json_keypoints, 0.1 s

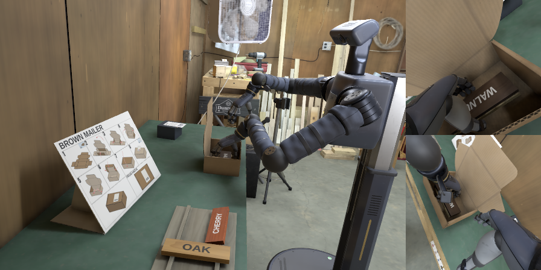R 479 -208 173, -8 -6 -99, 82 56 -10, 96, tips 15 -12 123, 21 106 124, 4 106 125, -13 107 121, -28 104 102. L 531 -12 30, 0 0 -100, -100 -6 0, 69, tips 15 -5 125, 21 -88 126, 4 -88 126, -13 -88 122, -28 -94 107. Base. Camera 417 1315 579, 16 -94 -31, -98 -19 6
{"right": {"points": [489.6, -200.9, 292.9, 431.9, -240.5, 179.4, 527.0, -175.2, 167.6], "thumb": [15.3, -12.4, 122.9], "index": [21.2, 105.9, 124.2], "middle": [4.2, 106.1, 125.4], "ring": [-12.6, 106.6, 121.4], "little": [-28.0, 104.4, 102.2]}, "left": {"points": [530.1, -12.0, 149.7, 486.4, -14.1, 29.5, 574.9, -9.1, 29.9], "thumb": [14.9, -4.5, 124.5], "index": [21.3, -88.3, 125.7], "middle": [3.9, -88.1, 125.6], "ring": [-12.7, -88.4, 121.9], "little": [-27.8, -93.9, 107.5]}, "base": [0.0, 0.0, 0.000]}

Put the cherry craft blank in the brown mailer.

{"right": {"points": [489.6, -200.8, 292.9, 431.9, -240.4, 179.5, 527.0, -175.1, 167.6], "thumb": [15.3, -12.6, 123.3], "index": [21.4, 106.0, 124.6], "middle": [4.3, 106.3, 125.4], "ring": [-12.5, 106.8, 121.3], "little": [-28.5, 104.7, 102.2]}, "left": {"points": [529.4, -11.7, 154.0, 486.0, -13.7, 33.8, 573.8, -8.7, 34.2], "thumb": [14.6, -4.7, 124.5], "index": [21.3, -88.4, 125.7], "middle": [3.9, -88.2, 125.6], "ring": [-12.7, -88.6, 121.9], "little": [-27.7, -91.3, 108.6]}}
